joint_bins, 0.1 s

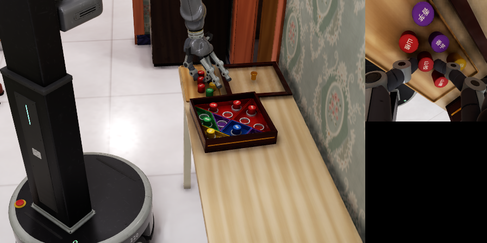R joints 15 68 -15 105 43 9 23, 474 -266 722, 0 -15 -99, -1 -99 15, 23, tips 0 -25 176, 30 113 166, 0 22 178, -30 110 168. Torso joints 871. Base. Camera -956 -1279 1814, 63 49 -60, 61 -79 0

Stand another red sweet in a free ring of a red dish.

128 128 128 128 128 128 128 15 128 128 128 128 126 129 128 128 128 128 125 130 128 128 128 128
